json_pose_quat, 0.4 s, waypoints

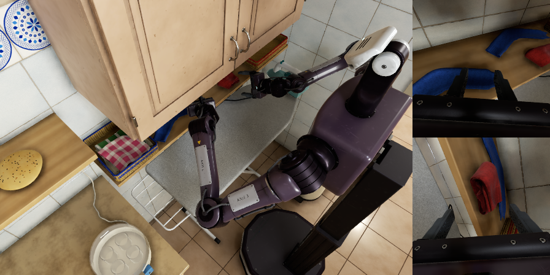R 573 -181 1162, 89 1 -45, 44 -20 87, 95. L 618 93 1229, 75 -43 -50, -50 -87 0, 44. Base. Camera -3 674 2140, 41 -42 -81, -73 -68 -2
{"right": {"position": [0.573, -0.181, 1.162], "rotation": [0.329, 0.659, 0.539, 0.409], "gripper": 0.095}, "left": {"position": [0.618, 0.093, 1.229], "rotation": [0.129, 0.836, -0.224, 0.484], "gripper": 0.044}, "base": [0.000, 0.000, 0.000]}

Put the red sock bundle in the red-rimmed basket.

{"right": {"position": [0.579, -0.179, 1.156], "rotation": [0.364, 0.605, 0.606, 0.366]}}
